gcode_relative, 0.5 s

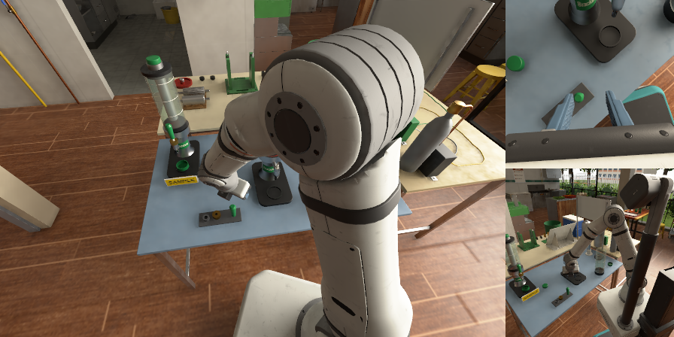R 371 322 952, 37 -10 -92, -23 -97 1, 46. Base. Camera -2 171 1544, 63 17 -76, 26 -96 0

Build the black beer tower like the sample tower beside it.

G91 G1 X-19.4 Y69.1 Z-69.5 A3.7 B14.1 C-11.4 S46.4
